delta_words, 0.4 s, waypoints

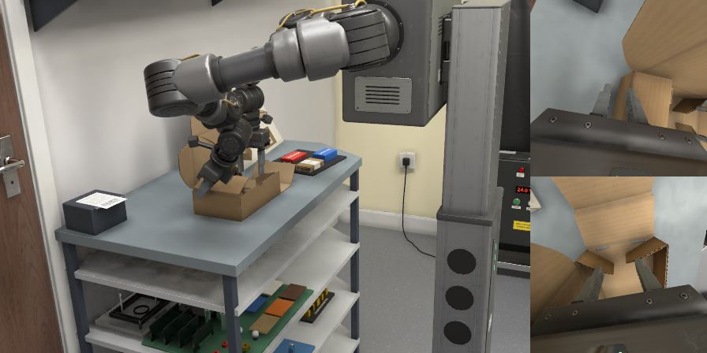R -70 553 1712, -1 100 1, 90 1 -44, 56. L -190 544 1521, -47 79 40, 44 -18 88, 27. Base. Camera 628, -2 32 95, 100 5 0

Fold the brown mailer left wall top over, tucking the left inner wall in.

R down 5 near 1 tipnear 1 close 1 L right 2 down 26 away 6 tipnear 8 tipleft 2 open 1 B500500500
